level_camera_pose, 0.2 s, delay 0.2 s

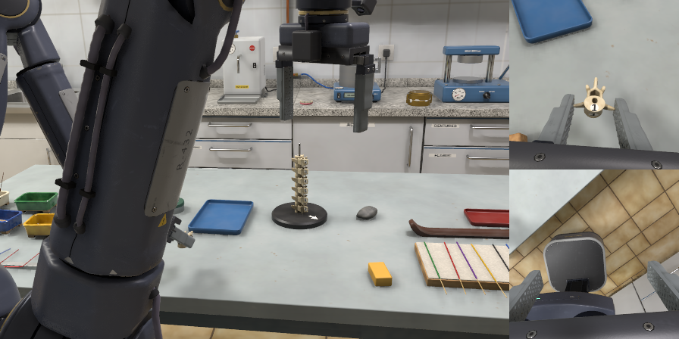R 86 141 640, 0 100 0, 74 0 -68, 110. L -162 430 864, 45 68 57, 78 0 -62, 41. Camera 506, -1 32 95, 100 3 0
R522535410500600500574500432110 L460607466545568557578500438041

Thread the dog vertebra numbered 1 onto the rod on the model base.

L467609468561568541556500417031
